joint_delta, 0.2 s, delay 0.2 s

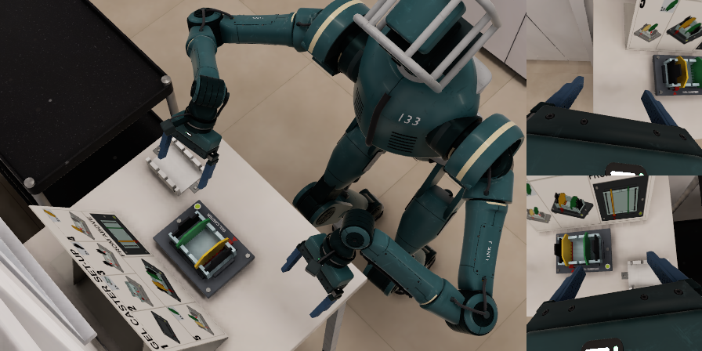R joints 67 55 -47 118 -115 94 43, 500 -244 162, 54 8 -84, 15 -99 0, 110. L joints 66 38 -50 120 -128 100 51, 497 139 152, 58 -11 -81, -20 -98 -1, 104. Torso joints 288. Base. Camera 848 477 1649, -28 -35 -89, -74 67 -3

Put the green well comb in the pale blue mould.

done
